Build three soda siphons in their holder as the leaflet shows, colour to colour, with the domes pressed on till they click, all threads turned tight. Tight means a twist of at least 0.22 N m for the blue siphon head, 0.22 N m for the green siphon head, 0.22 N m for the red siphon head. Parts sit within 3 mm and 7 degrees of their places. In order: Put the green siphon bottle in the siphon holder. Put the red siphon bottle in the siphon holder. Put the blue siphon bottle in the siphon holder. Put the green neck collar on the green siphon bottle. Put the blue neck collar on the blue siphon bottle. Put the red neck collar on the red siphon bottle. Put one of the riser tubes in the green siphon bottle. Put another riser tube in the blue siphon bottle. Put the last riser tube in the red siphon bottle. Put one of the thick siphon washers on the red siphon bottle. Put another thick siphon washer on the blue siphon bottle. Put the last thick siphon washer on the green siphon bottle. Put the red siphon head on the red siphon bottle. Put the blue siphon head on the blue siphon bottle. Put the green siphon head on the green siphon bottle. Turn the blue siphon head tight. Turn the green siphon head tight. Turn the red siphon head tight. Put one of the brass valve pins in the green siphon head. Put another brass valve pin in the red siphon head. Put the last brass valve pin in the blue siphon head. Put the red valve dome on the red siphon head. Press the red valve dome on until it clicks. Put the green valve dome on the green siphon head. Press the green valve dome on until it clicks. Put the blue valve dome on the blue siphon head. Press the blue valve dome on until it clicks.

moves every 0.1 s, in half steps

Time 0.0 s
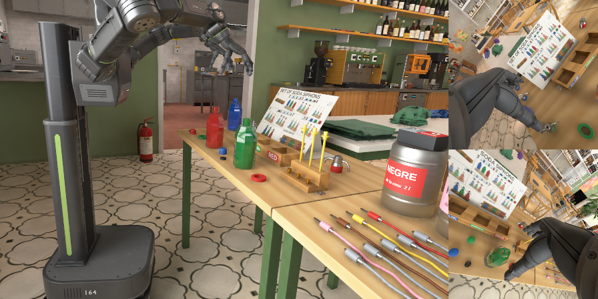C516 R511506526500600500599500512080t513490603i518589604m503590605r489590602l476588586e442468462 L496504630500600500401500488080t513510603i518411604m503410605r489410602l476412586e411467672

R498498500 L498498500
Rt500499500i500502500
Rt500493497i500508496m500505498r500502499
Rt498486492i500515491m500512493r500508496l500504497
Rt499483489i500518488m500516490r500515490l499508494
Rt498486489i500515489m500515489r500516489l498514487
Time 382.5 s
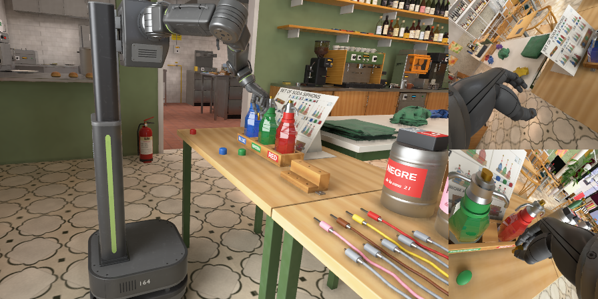C516 R537543547501600500596499474006t513528604i520545605m505547605r492535547l482535543e501470482 L499479694500600500400500505044t513489604i520432606m506433605r491466556l482467550e402449701

R481442612502460502500e543464563 Le502502500
R488442612500460500500r500501500e544456569
R496442613500460500500e542446579
R501442614500458500500e536444582
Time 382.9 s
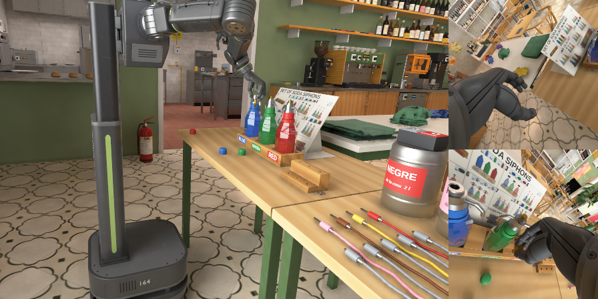C516 R535533567500600499600500499006t513528604i520545605m505547605r492536547l482535543e509463494 L499479694500600500400500505044t513489604i520432606m506433605r491466556l482467550e402449701

R505442615500460500500e530446579
R508442613502460500500e524460580
R510442614502460500500e519466573
R510446612502460500500e516472570
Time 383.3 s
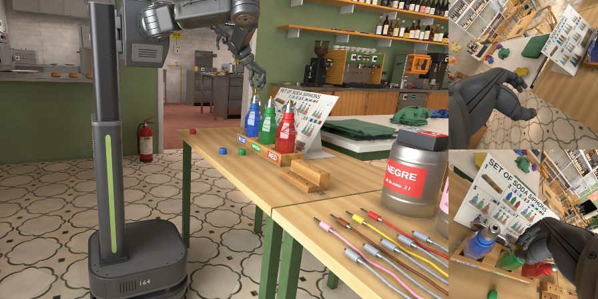C516 R537522588500600499597500524006t513528604i520545605m505547605r492536547l482535543e514455508 L499479694500600500400500505044t513489604i520432606m506433605r491466556l482467550e402449701

R508460599502464500500e512482565
R505478582502470500500
R505504552
R502520525502490498500e508528522
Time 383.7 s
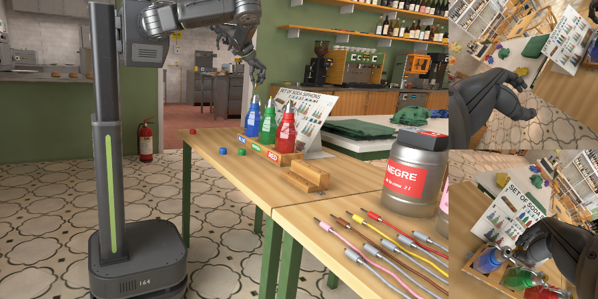C516 R538520602500600499592501539006t513528604i520545605m505547605r492536547l482535543e516452519 L499479695500600499400500505044t513489604i520432606m506433605r491466556l482467550e402449701

R501520506e505524505
L499498496
hold
R499500496
hold
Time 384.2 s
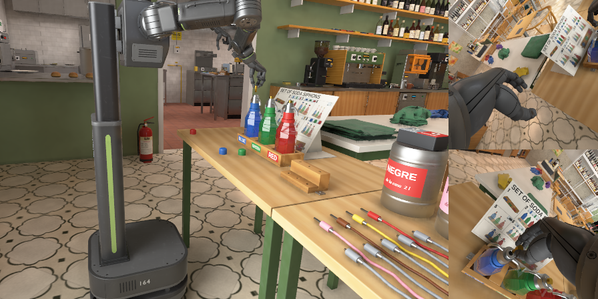C516 R539522602500600500592500540006t513528604i520545605m505547605r492536547l482535543e517455520 L499479695500600499400501505044t513489604i520432606m506433605r491466556l482467550e402449701

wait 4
R499500496
hold
R499500496
hold
hold
R499502496
R499506496501500496500
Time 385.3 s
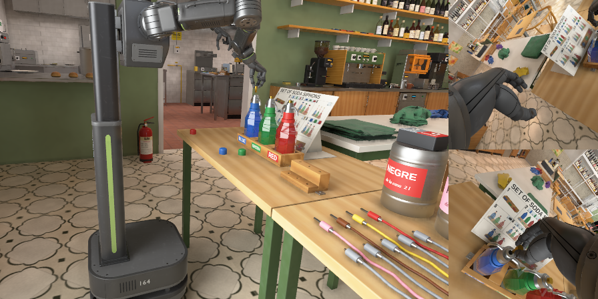C516 R539522602500600500592500540006t513528604i520545605m505547605r492536547l482535543e517456519 L499479695500600499400500505044t513489604i520432606m506433605r491466556l482467550e402449701

R497510495503500494500
R496512497
R498512498
R500512498
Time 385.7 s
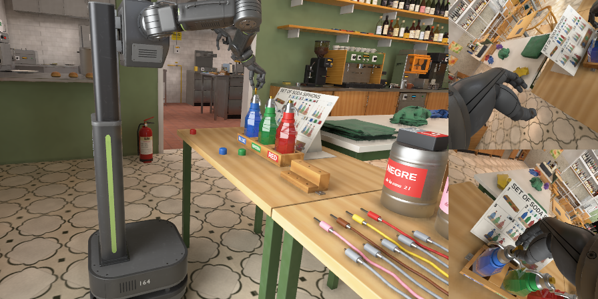C516 R539524602503600501592497540006t513528604i520545605m505547605r492536547l482535543e517457519 L499479695500600499400500505044t513489604i520432606m506433605r491466556l482467550e402449701

R500512498
R498512498
R498512498
R498512498
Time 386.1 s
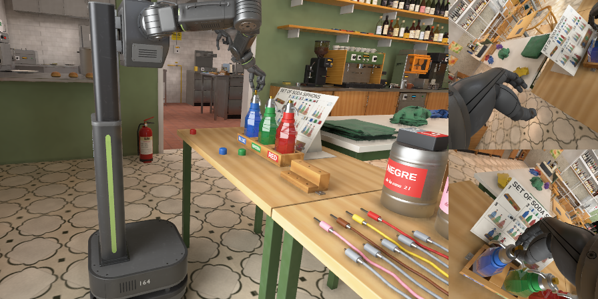C516 R539527602503600501592497540006t513528604i520545605m505547605r492536547l482535543e517459519 L499479695500600499400500505044t513489604i520432606m506433605r491466556l482467550e402449701

R498512498
R498512498
R497510495
hold
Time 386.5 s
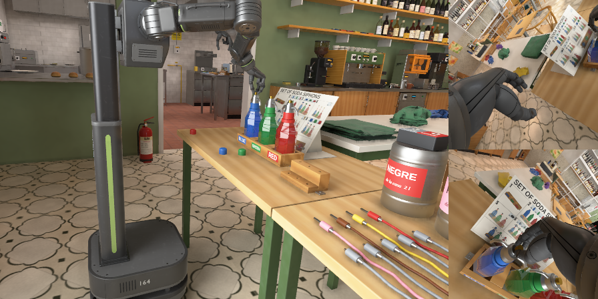C516 R539529602503600501592497540006t513528604i520545605m505547605r492536547l482535543e517460520 L499479695500600499400500505044t513489604i520432606m506433605r491466556l482467550e402449701

hold
R498500498
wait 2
R498498498t500506498i499496498m500496498
R498496498t500499500i500499500m500499500
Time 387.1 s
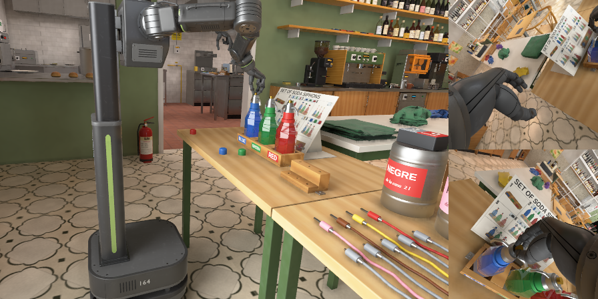C516 R539529602503600501592497540006t513528604i520545605m505547605r492536547l482535543e517460520 L499479695500600499400501505044t513489604i520432606m506433605r491466556l482467550e402449701

Ri500501500m500501500
R498494498t500499500i500502500m500502500
R498482498t500499500i500502500m500502500
R494468499t500497500i500503500m500503500
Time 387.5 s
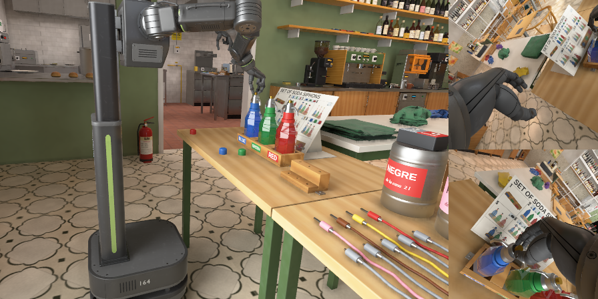C516 R539528602503600501592497540010t513525604i521548606m505550605r492536547l482535543e517460519 L499479695500600499400500505044t513489604i520432606m506433605r491466556l482467550e402449701

R483462505500496500500t500492500i500511500m500509500r500500502l500499503
R465468516500492500500t500487500i500516500m500514500r500499503e499478516
R439496532500484502500t500484500i499519500m500517500r500498504l501498505e502490531
R417526542498478502500t500483500i499518500m500517500r500499505l500499503e505508548
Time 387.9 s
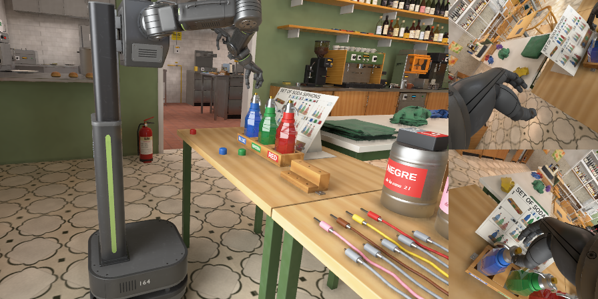C516 R533523605503600501590497544037t513513605i521563606m505563605r492534550l482534546e517456521 L499479694500600499400501505044t513489604i520432606m506433605r491466556l482467550e402449701

R406548548498474502500t500489500m500512500r500500503l500500502e508526558
R401556551500474502500t500495500r500501503l500500501e507534562
R399558551500474502500r500500502l500500501e503538570
R399560551500474500500l500500501e501542571
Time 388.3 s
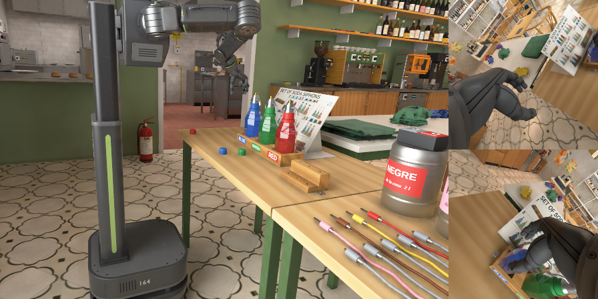C516 R516533614502600500582499558059t513503605i520575606m505575605r492534554l482533548e518461532 L499479695500600499400500505044t513489604i520432606m506433605r491466556l482467550e402449701

R399558551500474500500l500500501e494546578
R399558551502474502500r500500501e490546575
R401558551500474502500
R401556551500474502500l501500501
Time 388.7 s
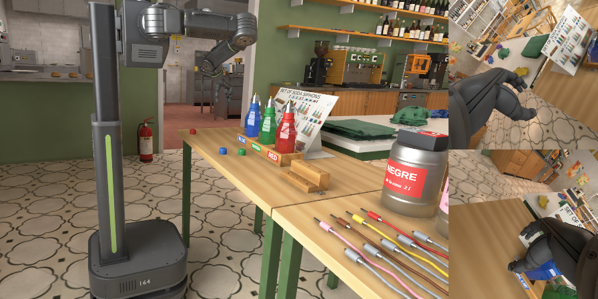C516 R498543624501600500571499570059t513503605i520575606m505575605r492534555l482533549e517470546 L499479695500600499400500505044t513489604i520432606m506433605r491466556l482467550e402449701

R402556549500474502500
R400556549500474502500e467550579
R402556549502474502500e461548578
R402558549502474500500
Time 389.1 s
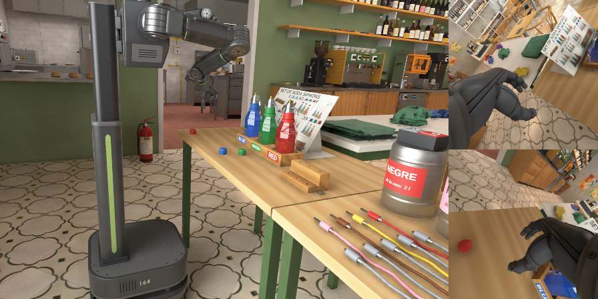C516 R481554633500600499559500581059t513503605i520575606m505575605r492534556l482533550e511479561 L499479695500600499400500505044t513489604i520432606m506433605r491466556l482467550e402449701

R406564548502476500500e455570559
R415568543500478500500e451596536
R435576531500482502500e453610510
R458578519500488502500e455610490
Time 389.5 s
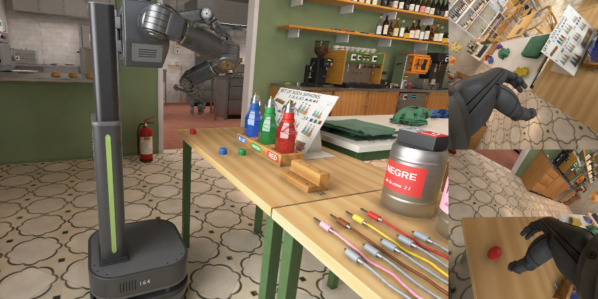C516 R466566641500600499547501588059t513503605i520575606m505575605r492534556l482533550e503494569 L499479695500600499400501505044t513489604i520432606m506433605r491466556l482467550e402449701

R479570506502494500500e463592479
R492554501e472570477
R498532498e483544483
hold
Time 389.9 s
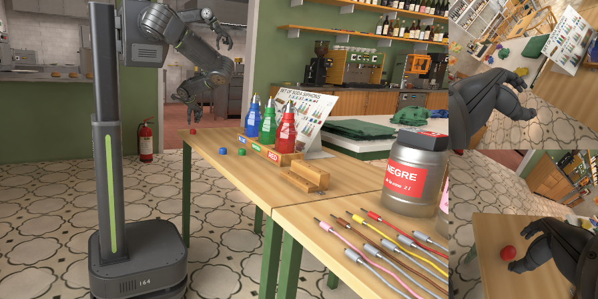C516 R463577643500600499545501589059t513503605i520575606m505575605r492534556l482533550e497507565 L499479695500600499400500505044t513489604i520432606m506433605r491466556l482467550e402449701

hold
hold
hold
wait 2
R498510498t500504500i500497500m500495500
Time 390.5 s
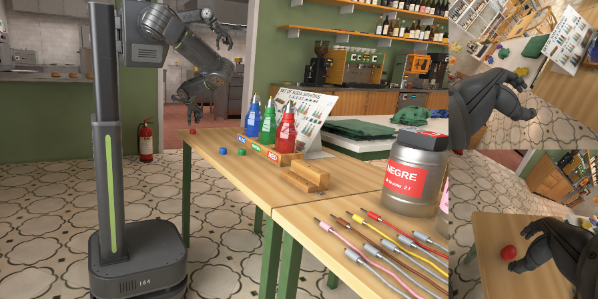C516 R463577643500600500545500589059t513503605i520575606m505575605r492534556l482533550e497508565 L499479695500600499400501505044t513489604i520432606m506433605r491466556l482467550e402449701

R498522498e487522492
R498536498t500504500i500497500m500495500e479538484
R501542496t500504500i500496500m500495500e476538485
R499542496t500504500i500496500m500495500e478532488
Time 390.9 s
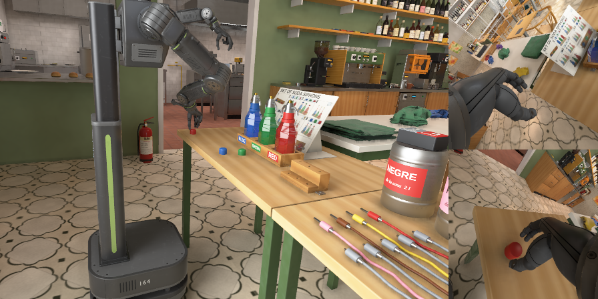C516 R463584643500600500545501589048t513508605i520570606m505568605r492534556l482533550e494513563 L499479695500600499400501505044t513489604i520432606m506433605r491466556l482467550e402449701

R501532496t500504500i500496500m500495500e481526490
R498518498t500504500i500496500m500495500
R500508498t500504500i500495500m500495500
Rt500504500i500495500m500495500
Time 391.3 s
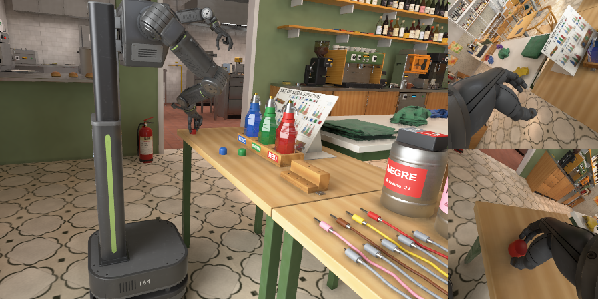C516 R463587643500600500545500589038t513513605i520565606m505562605r492534556l482533550e492516562 L499479695500600499400501505044t513489604i520432606m506433605r491466556l482467550e402449701

Rt500504500i500494500m500495500
Rt500504500i500494500m500495500
Rt500505500i500494500m500495500
Rt499500500i500494500m500499500
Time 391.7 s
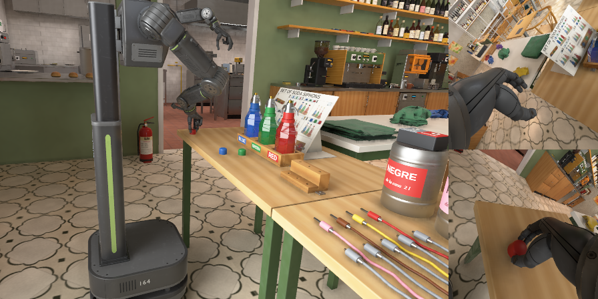C516 R463587643500600500545500589030t513516605i520558606m505557606r492534556l482533550e492517562 L499479695500600499400501505044t513489604i520432606m506433605r491466556l482467550e402449701

Rt500501499i500498499m500499499
Rt500508499i500497499m500496499r500500499
Rt502515497i499495498m500494497r500500497l500500498
R498498498t502515497i499494499m500493498
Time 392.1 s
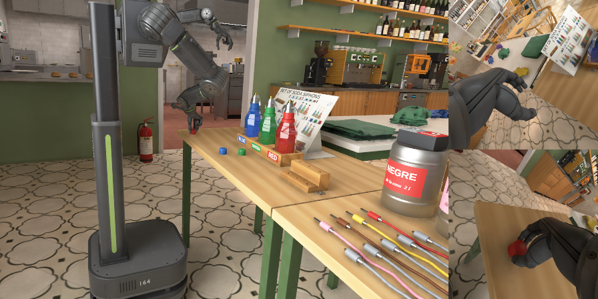C516 R463587643500600500545500589027t513517604i520557605m505557605r492534554l482533549e492517562 L499479695500600499400501505044t513489604i520432606m506433605r491466556l482467550e402449701

R498496498t501515497i499493498
R500480498i499492498m500493498r500500498l500500498
R503462494r500500498
R516442481500498500500t501515497m500492497r500500498l501500498
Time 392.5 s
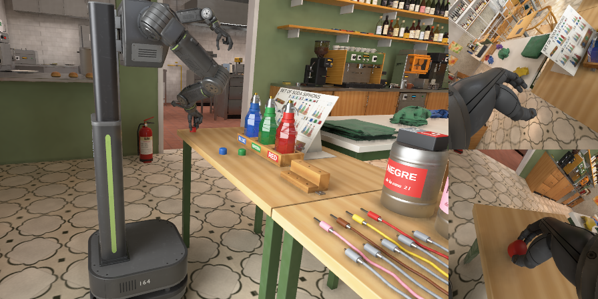C516 R463583642500600500545500589027t513517604i520557605m505556605r492534551l482533547e493516561 L499479695501600499400501505044t513489604i520432606m506433605r491466556l482467550e402449701

R533430463r500500498l501501498
R553428445500496500500i499492498r500500498e565450445
R570436427t502516496r500500498l500500498e568444427
R580440419500496500500e567440413
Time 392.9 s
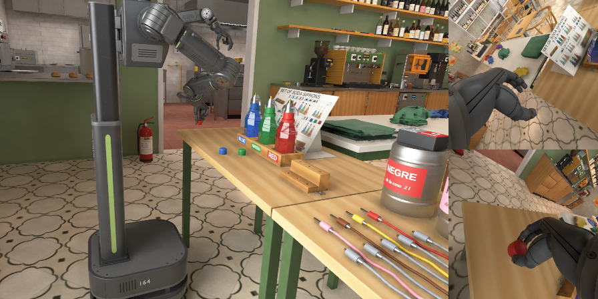C516 R473571632500600500543500590027t513517604i520557605m505556605r492534549l482534544e503508552 L499479695500600499400501505044t513489604i520432606m506433605r491466556l482467550e402449701

R583444415500496500500r500501498l500500498e558438403
R581444415e549436399
R581444415500496500500e541430398
R581444415498496500500
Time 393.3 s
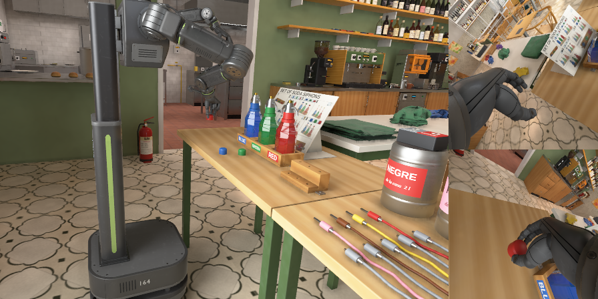C516 R488561618500600500541500591027t513517604i520557605m505556605r492535548l482534543e512497534 L499479695501600499400501505044t513489604i520432606m506433605r491466556l482467550e402449701

R583444414498496500500r499501499l500501500
R583442414500496500500
R583442415500496500500e501424394
R581444415500496500500e493418403
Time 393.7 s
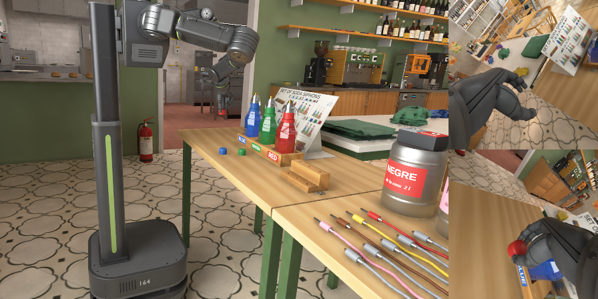C516 R503551603500600500538500592027t513517604i520557605m505556605r491536547l482535543e515484515 L499479695500600499400501505044t513489604i520432606m506433605r491466556l482467550e402449701

R581444415e484422408
R581444415500496502500
R582444417500496502500
R582444417500496500500
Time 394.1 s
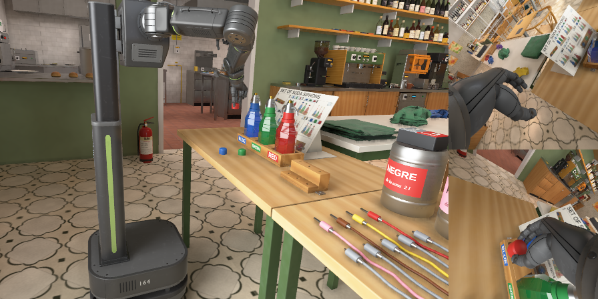C516 R518541588500600500536500593027t513517604i520557605m505556605r491536547l482535543e511471498 L499479694500600499400501505044t513489604i520432606m506433605r491466556l482467550e402449701

R580444417498496500500
R580444417498496500500
R580442417500496500500
R580442417500496500500
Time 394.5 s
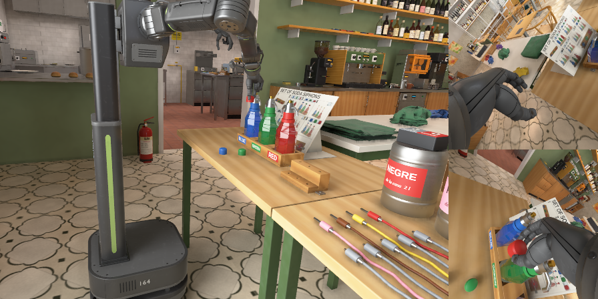C516 R533531573500600500534500594027t513517604i520557605m505556605r491536547l482535543e504463485 L499479694500600499400501505044t513489604i520432606m506433605r491466556l482467550e402449701

R581444415500496500500
R580444417498496500500
R580444417498496500500e478494476
R580444417500494500500e488492488
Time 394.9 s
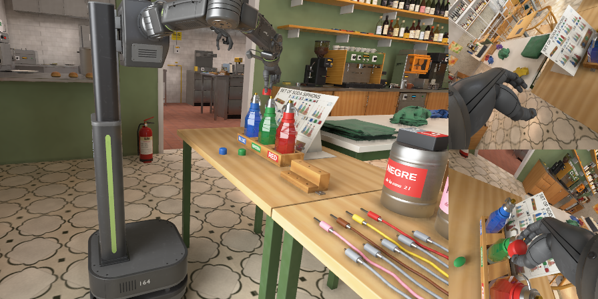C516 R547521558500600500532500595027t513517604i520557605m505556605r491536547l482535543e498462478 L499479694500600499400500505044t513489604i520432606m506433605r491466556l482467550e402449701

R578444417
R578452419500496500500
R573464424498496500500
R558494439
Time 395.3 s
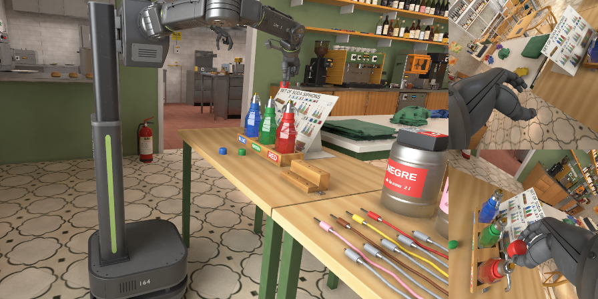C516 R562514544499600500529500596027t513517604i520557605m505556605r491536547l482535543e497461478 L499479694500600500400501505044t513489604i520432606m506433605r491466556l482467550e402449701

R540526457498498498500
R521544475
R508544489
R500528498
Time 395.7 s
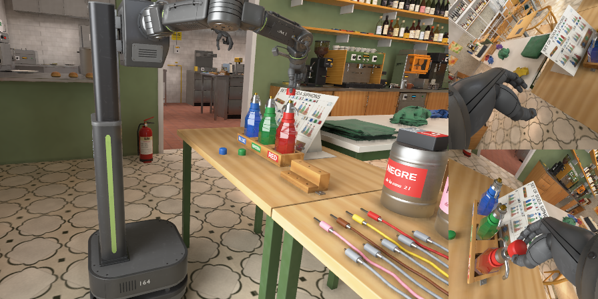C516 R566521540500600500529500596027t513517604i520557605m505556605r491536547l482535543e499464479 L499479694500600500400500505044t513489604i520432606m506433605r491466556l482467550e402449701

R498512500
hold
hold
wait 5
R495498503
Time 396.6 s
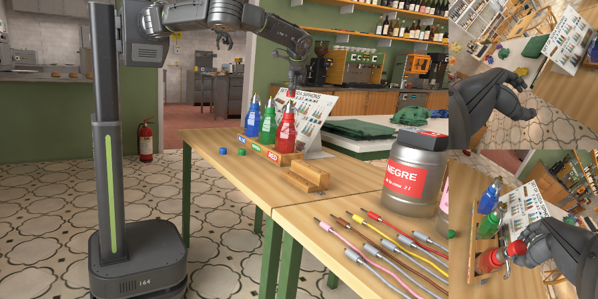C516 R566522540500600500529500596027t513517604i520557605m505556605r491536547l482535543e499464479 L499479694500600500400500505044t513489604i520432606m506433605r491466556l482467550e402449701

hold
hold
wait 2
R500500500
R502502502
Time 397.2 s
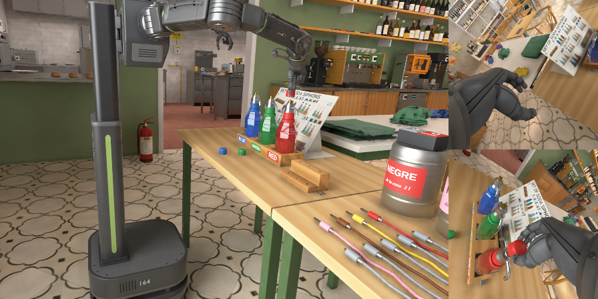C516 R566522540500600500529500596027t513517604i520557605m505556605r491536547l482535543e499464479 L499479694500600500400500505044t513489604i520432606m506433605r491466556l482467550e402449701

R501506504498500500500
R499508504
R498510502
R496510499
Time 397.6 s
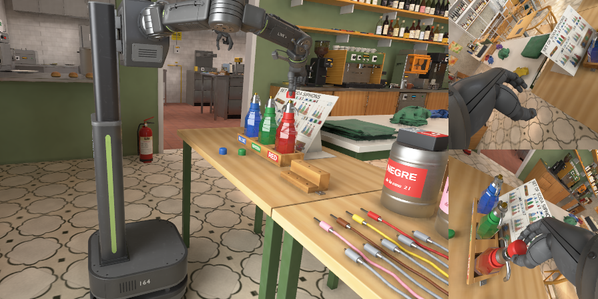C516 R566523541500600499529501596027t513517604i520557605m505556605r491536547l482535543e500464480 L499479694500600499400500505044t513489604i520432606m506433605r491466556l482467550e402449701

R496512499
R498512500
R498512500
R498510500e505496507
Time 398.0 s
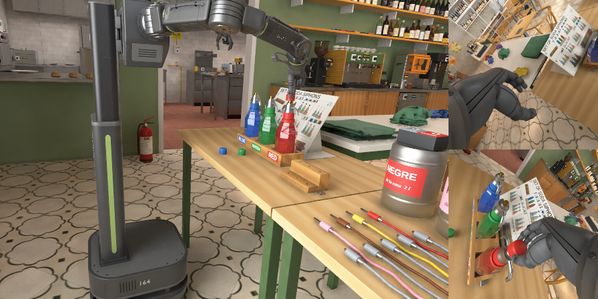C516 R566525541500600499529501596027t513517604i520557605m505556605r491536547l482535543e500465480 L499479694500600500400500505044t513489604i520432606m506433605r491466556l482467550e402449701

R498510500
R498510500
R496512499
R496512499t500515497
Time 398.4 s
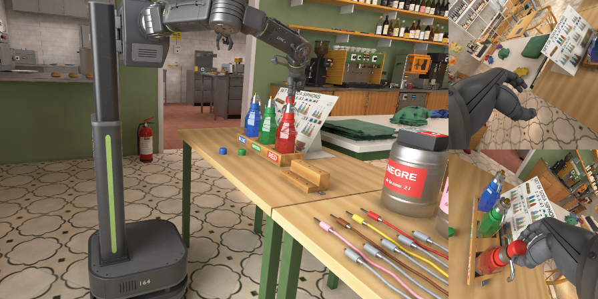C516 R566528541500600499529501596027t513517604i520557605m505556605r491536547l482535543e500465481 L499479694500600500400500505044t513489604i520432606m506433605r491466556l482467550e402449701

R498508500
R498504500
hold
hold
